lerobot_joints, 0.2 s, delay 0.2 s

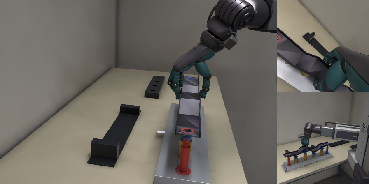R joints -74 92 71 -25 -77 50, 275 561 980, -9 -14 -99, 91 40 -14, 48, tips 15 15 122, 21 77 123, 4 78 123, -12 79 120, -28 73 107. Torso joints 673. Base. Camera -15 1224 1214, 54 -78 -32, -81 -58 4
{"j1.pos": -74.2, "j2.pos": 92.3, "j3.pos": 70.6, "j4.pos": -25.4, "j5.pos": -77.4, "j6.pos": 50.5, "grip.pos": 52, "thumb_x.pos": 14.6, "thumb_y.pos": 14.5, "thumb_z.pos": 122.3, "index_x.pos": 21.0, "index_y.pos": 77.4, "index_z.pos": 122.8, "middle_x.pos": 4.0, "middle_y.pos": 78.3, "middle_z.pos": 123.1, "ring_x.pos": -12.5, "ring_y.pos": 78.6, "ring_z.pos": 119.6, "little_x.pos": -27.8, "little_y.pos": 72.6, "little_z.pos": 107.3, "t1.pos": 673.3, "forward.pos": 0.0, "left.pos": 0.0, "turn_left.pos": 0.0}

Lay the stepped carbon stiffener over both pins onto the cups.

{"j1.pos": -73.7, "j2.pos": 91.8, "j3.pos": 76.0, "j4.pos": -24.5, "j5.pos": -77.9, "j6.pos": 49.8, "grip.pos": 36, "thumb_x.pos": 14.7, "thumb_y.pos": 44.5, "thumb_z.pos": 113.4, "index_x.pos": 20.7, "index_y.pos": 59.3, "index_z.pos": 119.9, "middle_x.pos": 3.9, "middle_y.pos": 68.0, "middle_z.pos": 120.7, "ring_x.pos": -12.2, "ring_y.pos": 74.3, "ring_z.pos": 119.3, "little_x.pos": -27.8, "little_y.pos": 72.6, "little_z.pos": 107.3, "t1.pos": 673.4, "forward.pos": 0.1, "left.pos": 0.1, "turn_left.pos": 0.0}
